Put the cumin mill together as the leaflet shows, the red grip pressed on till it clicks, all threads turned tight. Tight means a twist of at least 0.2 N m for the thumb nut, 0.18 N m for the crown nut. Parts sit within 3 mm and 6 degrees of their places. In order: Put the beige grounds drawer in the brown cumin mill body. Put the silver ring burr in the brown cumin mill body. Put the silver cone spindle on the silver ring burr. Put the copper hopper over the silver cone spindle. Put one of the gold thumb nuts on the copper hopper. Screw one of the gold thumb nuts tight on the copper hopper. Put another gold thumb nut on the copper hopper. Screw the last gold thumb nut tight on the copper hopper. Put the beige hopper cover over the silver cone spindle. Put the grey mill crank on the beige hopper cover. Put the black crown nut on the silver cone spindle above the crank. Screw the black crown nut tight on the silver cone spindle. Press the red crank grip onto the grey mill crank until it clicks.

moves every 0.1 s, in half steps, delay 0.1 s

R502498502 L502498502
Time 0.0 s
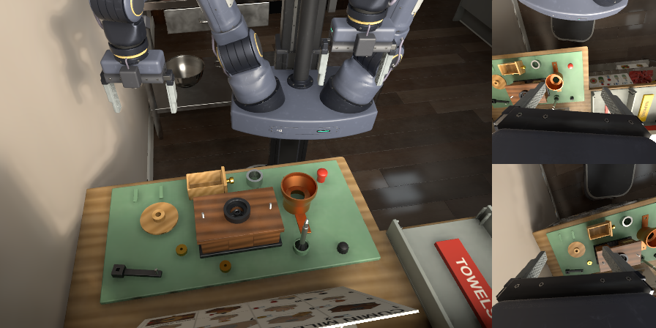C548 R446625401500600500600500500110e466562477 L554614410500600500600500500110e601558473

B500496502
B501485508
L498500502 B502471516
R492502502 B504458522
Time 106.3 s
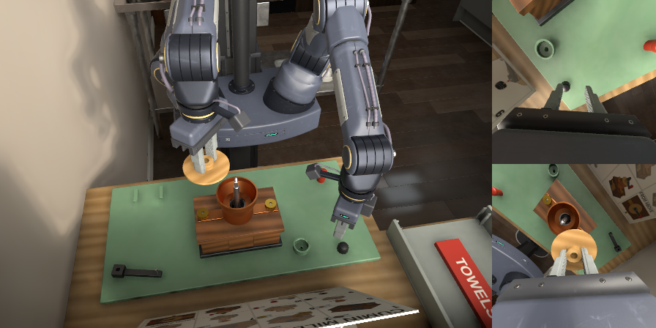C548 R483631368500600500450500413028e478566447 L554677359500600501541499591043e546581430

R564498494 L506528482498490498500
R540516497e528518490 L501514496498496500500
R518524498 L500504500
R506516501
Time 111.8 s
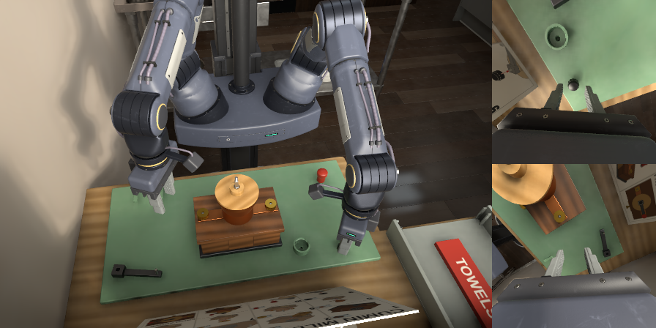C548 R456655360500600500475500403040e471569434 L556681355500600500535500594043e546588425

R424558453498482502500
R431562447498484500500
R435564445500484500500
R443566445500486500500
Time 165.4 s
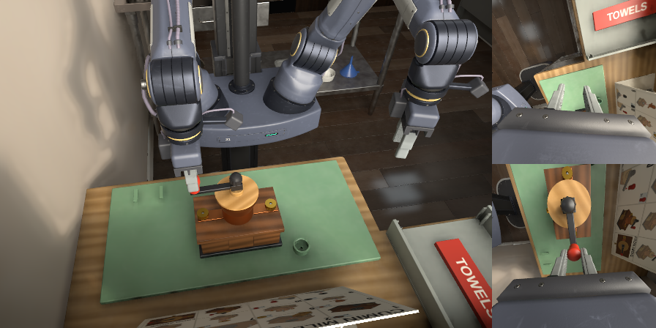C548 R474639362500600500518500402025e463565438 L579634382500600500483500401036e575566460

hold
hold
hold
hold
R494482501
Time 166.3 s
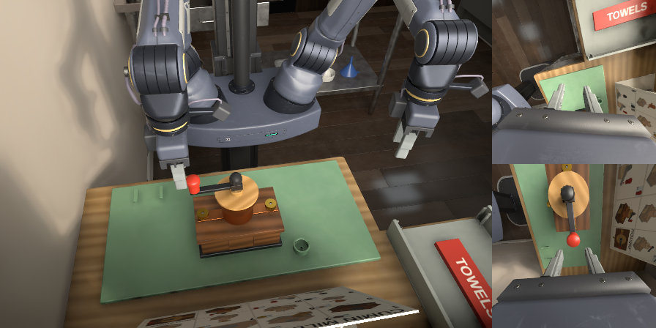C548 R468632361500600500518500402042e461564439 L579634382500600500483500401036e575566460

R410488489
R414500490
R426510492
R452516494
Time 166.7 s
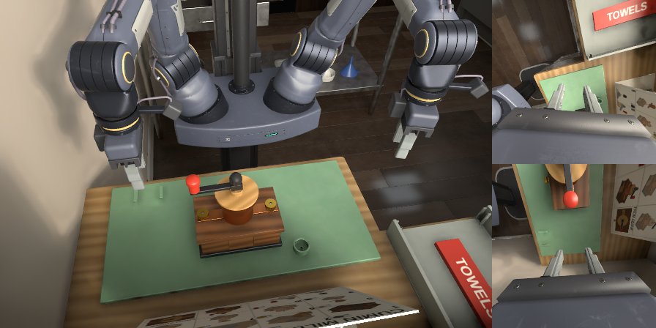C548 R449630358500600500518500402042e454564437 L579634382500600500483500401036e575566460

R473518498
R488512501
R498504502
hold
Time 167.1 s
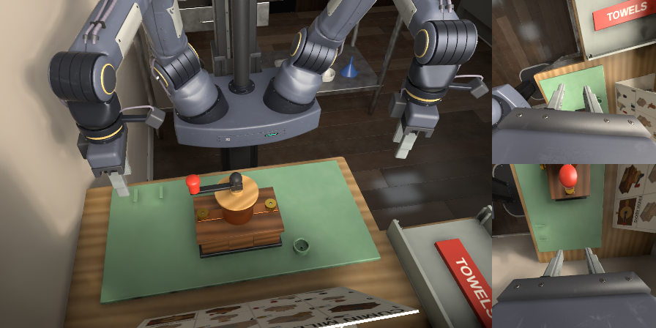C548 R443634357500600500518500402042e452565435 L579634382500600500483500401036e575566460

hold
hold
hold
hold
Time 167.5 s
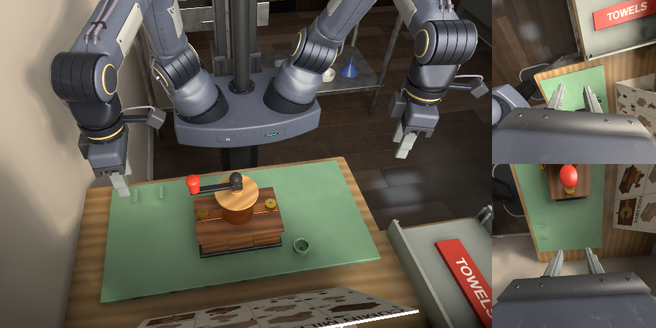C548 R444634357500600500518500402042e452565435 L579634382500600500483500401036e575566460

hold
hold
hold
hold
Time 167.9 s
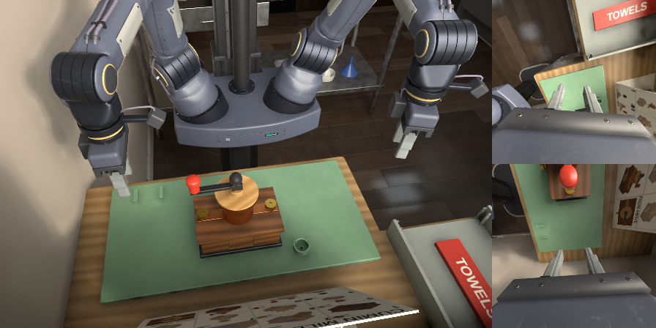C548 R444634357500600500518500402042e452565435 L579634382500600500483500401036e575566460

done
